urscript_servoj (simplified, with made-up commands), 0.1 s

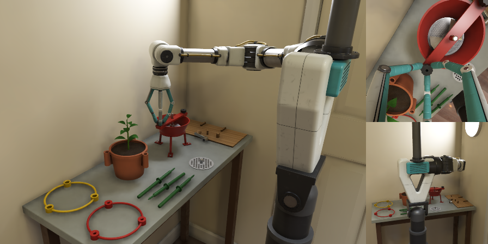R joints 77 44 -78 96 80 -93 -137, 622 -243 979, 1 0 -100, -99 -12 -1, 22, tips 0 -17 199, 15 8 198, -15 10 199. Torso joints 430. Base. Camera -114 751 1488, 49 -78 -38, -84 -54 2
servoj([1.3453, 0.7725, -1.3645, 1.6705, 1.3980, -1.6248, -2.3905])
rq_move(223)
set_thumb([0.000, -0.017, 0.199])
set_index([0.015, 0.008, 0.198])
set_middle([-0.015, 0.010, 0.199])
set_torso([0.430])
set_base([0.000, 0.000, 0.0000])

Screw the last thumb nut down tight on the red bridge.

servoj([1.3195, 0.7656, -1.3260, 1.6701, 1.3800, -1.6508, -1.7732])
rq_move(245)
set_thumb([0.000, -0.005, 0.195])
set_index([0.001, 0.001, 0.193])
set_middle([-0.001, -0.002, 0.193])
